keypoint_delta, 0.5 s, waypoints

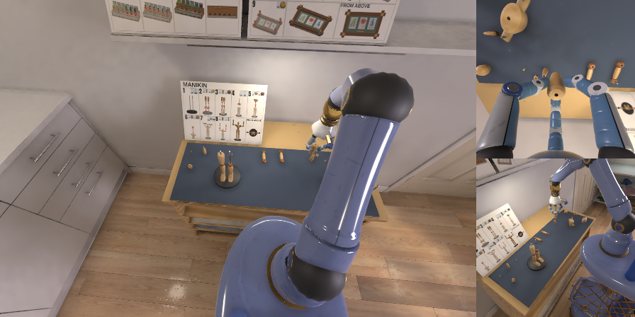R 332 634 505, 0 100 0, -84 0 54, 24, tips 0 -20 146, 19 11 146, -16 10 146. Base. Camera 790, 0 82 57, 100 0 0

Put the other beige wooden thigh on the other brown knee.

R369445476490500513510500486t500505498i492496497m508495496 B500500500
